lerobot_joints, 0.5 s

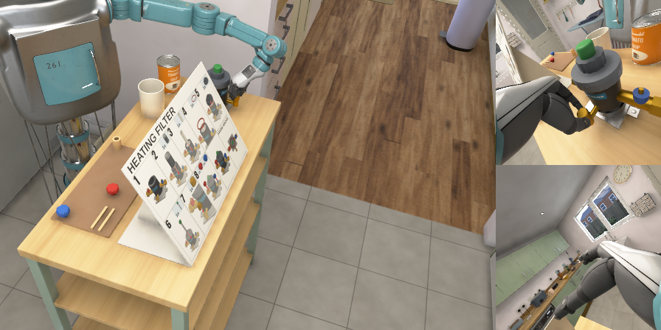R joints 47 70 19 118 -104 67 -82, 415 -378 526, 66 75 -6, 75 -65 14, 96, tips 15 -12 123, 21 106 124, 4 106 125. L joints 83 55 -76 38 118 -105 -89, 442 472 79, -23 -4 -97, -16 99 0, 10, tips 15 -28 124, 15 -62 125, 7 -43 67. Torso joints 455. Base. Camera 1568 -367 1126, -55 45 -70, 57 82 8
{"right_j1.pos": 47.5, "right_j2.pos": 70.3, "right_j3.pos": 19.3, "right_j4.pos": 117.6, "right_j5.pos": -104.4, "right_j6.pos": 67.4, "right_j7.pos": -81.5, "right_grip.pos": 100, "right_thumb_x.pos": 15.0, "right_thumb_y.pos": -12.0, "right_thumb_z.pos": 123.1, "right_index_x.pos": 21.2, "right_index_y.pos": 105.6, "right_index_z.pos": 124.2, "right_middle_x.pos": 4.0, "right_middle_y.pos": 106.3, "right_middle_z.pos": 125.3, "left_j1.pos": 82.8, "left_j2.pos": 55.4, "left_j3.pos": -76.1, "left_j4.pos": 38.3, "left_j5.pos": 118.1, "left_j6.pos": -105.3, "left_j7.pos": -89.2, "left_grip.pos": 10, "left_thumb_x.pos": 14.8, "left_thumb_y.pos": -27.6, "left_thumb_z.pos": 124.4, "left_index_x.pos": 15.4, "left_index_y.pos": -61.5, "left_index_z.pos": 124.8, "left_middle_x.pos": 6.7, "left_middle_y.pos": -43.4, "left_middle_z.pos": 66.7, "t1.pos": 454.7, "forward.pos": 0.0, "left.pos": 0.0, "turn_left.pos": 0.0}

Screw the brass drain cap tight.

{"right_j1.pos": 47.2, "right_j2.pos": 70.2, "right_j3.pos": 19.6, "right_j4.pos": 117.6, "right_j5.pos": -104.4, "right_j6.pos": 67.4, "right_j7.pos": -81.6, "right_grip.pos": 100, "right_thumb_x.pos": 15.0, "right_thumb_y.pos": -12.0, "right_thumb_z.pos": 123.1, "right_index_x.pos": 21.2, "right_index_y.pos": 105.6, "right_index_z.pos": 124.3, "right_middle_x.pos": 4.0, "right_middle_y.pos": 106.3, "right_middle_z.pos": 125.3, "left_j1.pos": 77.5, "left_j2.pos": 72.2, "left_j3.pos": -74.6, "left_j4.pos": 64.0, "left_j5.pos": 123.1, "left_j6.pos": -80.7, "left_j7.pos": -58.3, "left_grip.pos": 15, "left_thumb_x.pos": 14.9, "left_thumb_y.pos": -23.7, "left_thumb_z.pos": 124.7, "left_index_x.pos": 15.4, "left_index_y.pos": -65.0, "left_index_z.pos": 125.0, "left_middle_x.pos": 6.7, "left_middle_y.pos": -43.4, "left_middle_z.pos": 67.7, "t1.pos": 455.2, "forward.pos": 0.0, "left.pos": 0.0, "turn_left.pos": 0.0}
